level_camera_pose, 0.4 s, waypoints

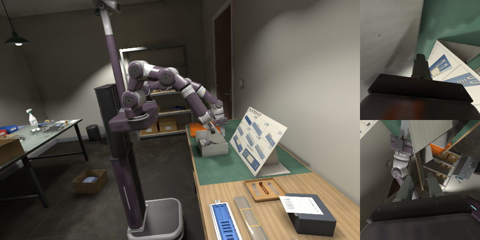R 134 355 1039, 16 33 93, -84 54 -4, 40. L 262 538 1149, 10 95 -29, 99 -8 6, 0. Base. Camera 618, -4 32 95, 99 11 0
R533589510516533593416554496040 L566635537510595471599492506000 B500500500

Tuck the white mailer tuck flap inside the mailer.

R533589510517532593417555496000 L566635537510595470599491507000 B501500500
